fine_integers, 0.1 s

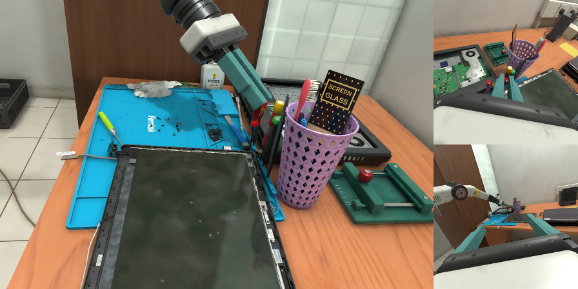R 562 -24 256, 30 95 -7, 95 -30 1, 110. L 805 687 122, 78 10 -61, 14 -99 1, 11. Camera 1041 243 343, -48 69 -54, 77 62 12
56202,-2367,25601,-14924,-10967,-13940,11000,80474,68732,12224,-27646,-1951,-13586,1089

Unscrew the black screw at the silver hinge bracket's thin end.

56203,-2376,25602,-14913,-10963,-13954,11000,80543,68675,11774,-27649,-1968,-13577,0
